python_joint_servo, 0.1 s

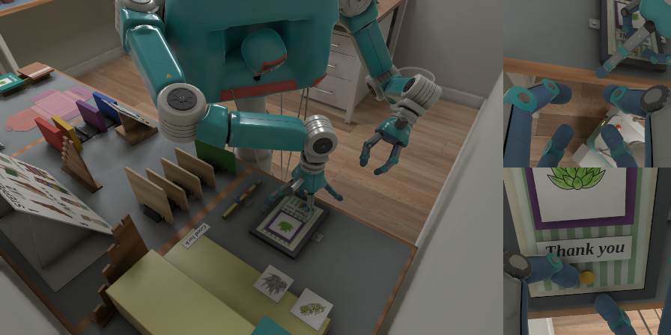R joints 75 6 -82 72 -106 84 90, 399 39 26, -1 -9 -100, -99 15 0, 23, tips 0 -18 111, 94 0 110, 0 18 111, -95 0 110. L joints 2 29 -2 124 -116 80 -62, 390 218 99, 36 -66 -66, -11 -73 68, 39, tips 0 26 123, 26 0 123, 0 -26 123, -27 0 123. Torso joints 475. Camera 930 -203 691, -71 15 -68, 24 97 -3
right.servo_j([1.302, 0.106, -1.426, 1.265, -1.858, 1.463, 1.571])
right.gripper.move(0.023)
right.move_thumb(0.000, -0.018, 0.111)
right.move_index(0.094, 0.000, 0.110)
right.move_middle(0.000, 0.018, 0.111)
right.move_ring(-0.095, 0.000, 0.110)
left.servo_j([0.032, 0.509, -0.028, 2.161, -2.022, 1.393, -1.085])
left.gripper.move(0.039)
left.move_thumb(0.000, 0.026, 0.123)
left.move_index(0.026, 0.000, 0.123)
left.move_middle(0.000, -0.026, 0.123)
left.move_ring(-0.027, 0.000, 0.123)
torso.move(0.475)

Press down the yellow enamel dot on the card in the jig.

right.servo_j([1.296, 0.151, -1.425, 1.314, -1.901, 1.413, 1.583])
right.move_index(0.097, 0.000, 0.109)
right.move_ring(-0.097, 0.000, 0.108)
left.servo_j([0.033, 0.509, -0.029, 2.161, -2.023, 1.393, -1.084])
left.move_thumb(0.000, 0.027, 0.123)
left.move_middle(0.000, -0.027, 0.123)
